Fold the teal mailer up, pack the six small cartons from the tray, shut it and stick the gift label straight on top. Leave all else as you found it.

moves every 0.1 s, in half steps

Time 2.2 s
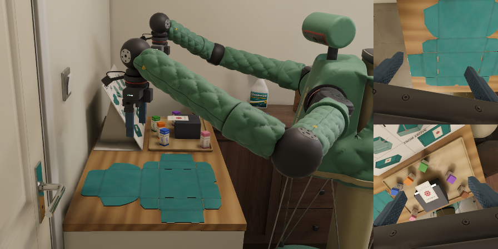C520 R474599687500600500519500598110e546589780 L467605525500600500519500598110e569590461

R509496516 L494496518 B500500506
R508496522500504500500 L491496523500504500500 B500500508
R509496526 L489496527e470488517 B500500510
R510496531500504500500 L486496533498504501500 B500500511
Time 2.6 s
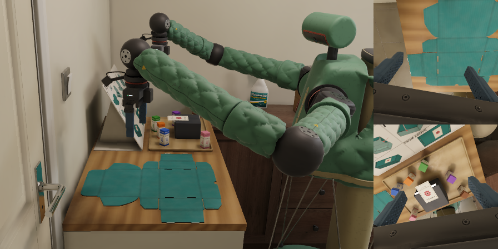C520 R474599687500600500519500598110e545589781 L467605525500600500519500598110e570589461

R514496535498506501500 L483496535498506501500 B500500513
R514498541498506501500 L480496541500506500500 B500500515
R515496542500506500500 L476494546501506502500 B500500516
R515496545500508500500 L476496549501508502500 B500500517
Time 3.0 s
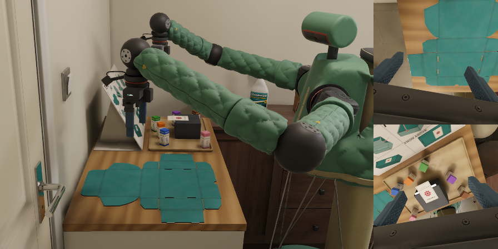C520 R474599687500600500519500598110e544590782 L467604525500600500519500598110e570587461

R517498548500508500500 L476498552500508500500 B500500519
R518498553500508500500 L474496556500508500500 B500500520
R518496555500508500500 L471496559500508500500e444484537 B500500521
R518496558500508500500 L471496561500508500500 B500500522
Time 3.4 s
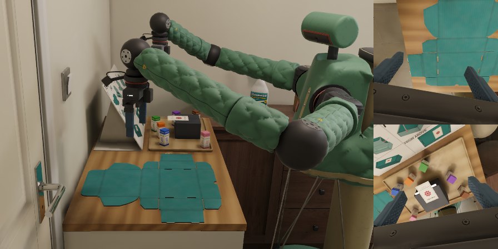C520 R474599687500600500520500598110e541591783 L467605525500600500520500598110e571585462

R519498560500510500500 L469494563500510500500 B500500523
R521498558500510500500 L469496563500510500500 B500500523
R520498561500508500500 L468496564501508502500 B500500524
R520498561500508500500 L467496567501508502500 B500500524
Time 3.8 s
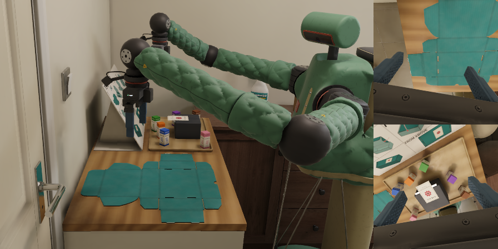C520 R474599686500600500519500598110e538592784 L467604525501600500520500598110e573582462

R520496564500510500500e532502538 L467496570498510501500e438488545 B500500524
R520496564500510500500 L467496567498510501500e438488545 B500500524
R523496564500510500500 L467496567500510500500e438492545 B500500524
R520498561502510499500 L468496564500510500500e438494545 B500500524
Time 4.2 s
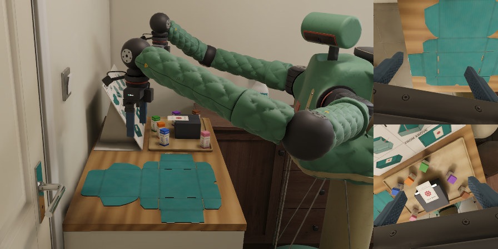C520 R474599687499600500519500598110e536593786 L468604525500600500519500598110e575580464

R519496560502510499500 L468496564500510500500e438494545 B500500523
R518498558500508500500 L468498561501508502500e440496543 B500500523
R518498558500508500500 L471498561501508502500 B500500522
R518498553500508500500 L471496556500508500500 B500500521
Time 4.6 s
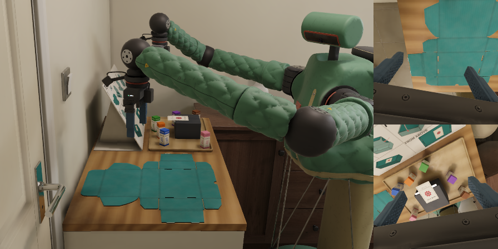C520 R474599686500600500519500598110e534593786 L468605525500600500519500598110e576578465

R519496550500508500500 L473496554500508500500 B500500520
R517496548500508500500 L475496550498508501500 B500500519
R515496545500506500500 L476496546498506501500 B500500517
R512496539500506500500 L480498541500506500500e457496533 B500500515
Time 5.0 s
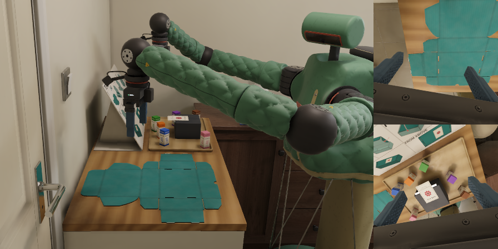C520 R474599686500600500519500598110e533594786 L468604525500600499519501598110e577577467

R511496535500506500500 L481498537501506502500e461496531 B500500514
R513496531500506500500 L484496534501506502500e464500528 B500500513
R512496527 L486496527e467502526 B500500511
R510496521500504500500 L488498523500504500500 B500500510
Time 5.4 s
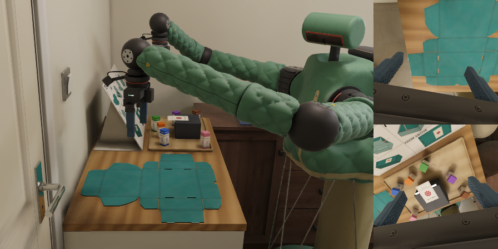C520 R474599686500600500519500598110e532595786 L468604525500600500519500598110e578576468

R506496516 L491498518 B500500508
R506496513500502500500 L495498512 B500500506
R506496508 L499496508
L501496504 B500500501
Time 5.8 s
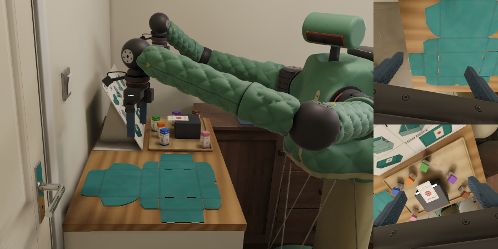C520 R474599686500600500519500598110e531595786 L468604524500600500519500598110e579576468

hold
hold
hold
Re495492494
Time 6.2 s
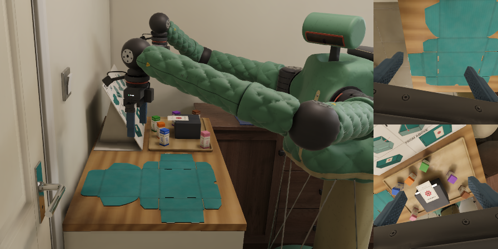C520 R474599686500600500519500598110e531595786 L468604525500600500519500598110e579576468

Re500476497
Re505472503
Re505472503
Re504466499
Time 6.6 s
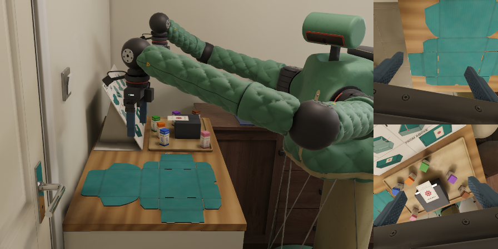C520 R474599686500600500519500598110e533589788 L468604525500600500519500598110e579576468

Re504468499
Re503470497
Re503470497
Re504472499
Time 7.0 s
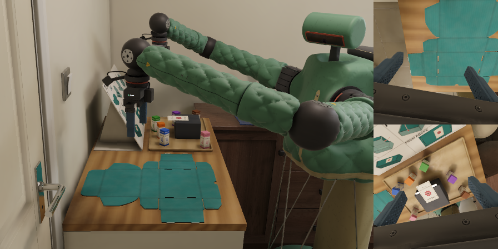C520 R474599686500600500519500598110e536582789 L468604525500600500519500598110e579576468

Re503472497
Re503468495
Re503468495
Re503468495
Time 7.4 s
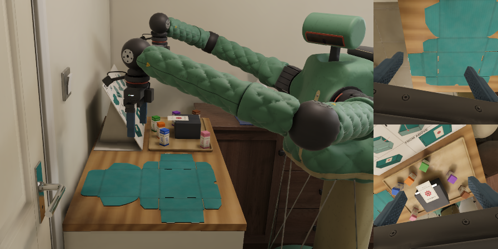C520 R474599686500600500519500598110e539575790 L468604525500600500519500598110e579576468

Re502468493
Re504466492
Re504466492
Re502466490
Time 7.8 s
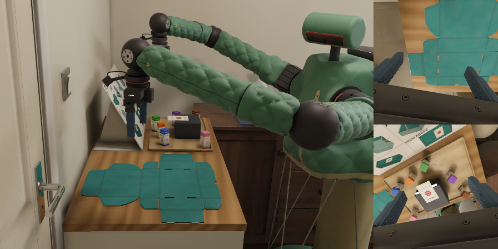C520 R474599686500600500519500598110e542568791 L468604525500600500519500598110e579576468

Re504462489
Re502470490
hold
hold
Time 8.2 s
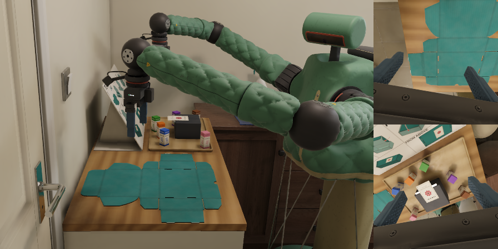C520 R474599686500600500519500598110e544562790 L468604525500600500519500598110e579576468

hold
R512506477497498500460 L521510498500498500470
R523514449496498501460e478490477 L541524496500496500500
R533524422493496501460e469486466 L549530493503494500500
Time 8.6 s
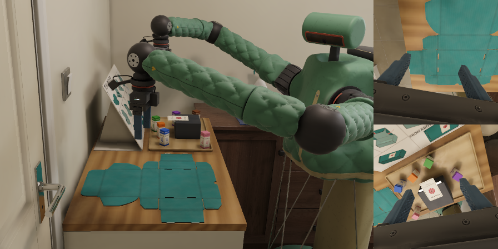C520 R477601679500600498518502598072e543561789 L473608524500600500517500599080e582577466

R541530405490494501460 L549528493503494500500
R544536400490494501460 L547528497503496500500
R544536400490494501460e456492454 L546528498502496499500
R544536400487494500474e456488448 L547528497502494499500
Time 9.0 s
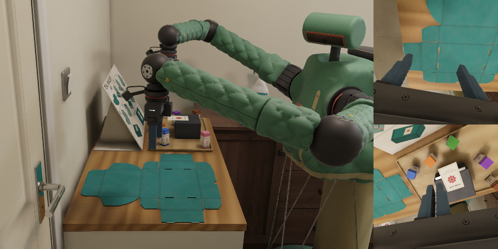C520 R486609658499600490513510599000e536559781 L483615524500600501513499599080e589581460

R544534400487494500500 L547528497500494500500
R542534401488496502500 L547526497501496502500
R542534401488496502500e450498438 L547526497503496500500
R541534403489494499500e450496435 L546528495502494499500
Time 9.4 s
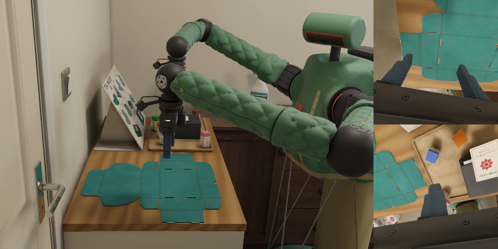C520 R495617636499598482509518598000e527557771 L493621523500600502509498600080e597585455

R544536400489494499500e448500429 L547528497502494499500
R542534401488494502500e449504428 L546526498502496499500
R542534404488494502500e451506426 L546526498502496499500
R544534403487494500500e451508421 L546528498503494500500
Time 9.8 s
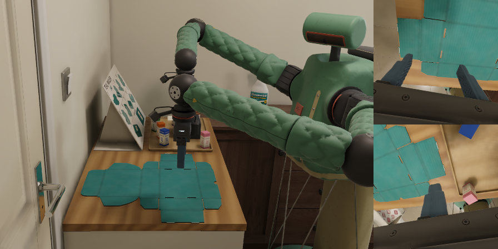C520 R503625618500597476505524597000e517556756 L501627522500600503506497600080e605588451

R542536401487494500500e451510418 L546528498503494500500
R541534403488494502500e453512414 L546526498500494500500
R539534404488494502500e456514411 L546526498500494500500
R541534405488496502500e459518411 L545526501502496499500
